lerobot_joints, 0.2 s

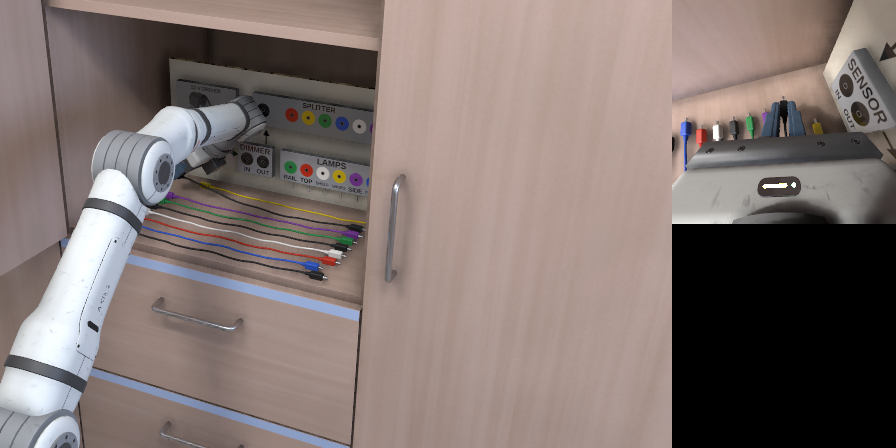R joints -2 42 59 49 73 -90, 756 191 48, 14 73 -67, 98 -19 0, 11. Torso joints 316. Base. Camera -530 -619 655, 85 31 -43, 36 -93 5
{"j1.pos": -2.4, "j2.pos": 41.6, "j3.pos": 59.4, "j4.pos": 49.5, "j5.pos": 72.7, "j6.pos": -89.6, "grip.pos": 10, "t1.pos": 316.1, "forward.pos": 0.0, "left.pos": 0.0, "turn_left.pos": 0.0}

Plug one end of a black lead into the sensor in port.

{"j1.pos": -3.2, "j2.pos": 36.8, "j3.pos": 66.5, "j4.pos": 49.7, "j5.pos": 63.1, "j6.pos": -84.2, "grip.pos": 0, "t1.pos": 316.0, "forward.pos": 0.3, "left.pos": 0.0, "turn_left.pos": 0.0}
